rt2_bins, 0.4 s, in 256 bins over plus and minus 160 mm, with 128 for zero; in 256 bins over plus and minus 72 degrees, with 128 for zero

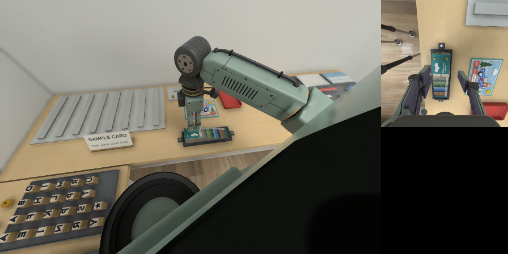R 468 -213 925, 0 0 -100, 92 -40 0, 60. Base. Head -33 55. Camera 216 -39 1324, 47 -31 -82, -55 -83 0

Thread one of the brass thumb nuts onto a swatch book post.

0 198 114 132 128 129 151 204 128 128 128 128 128
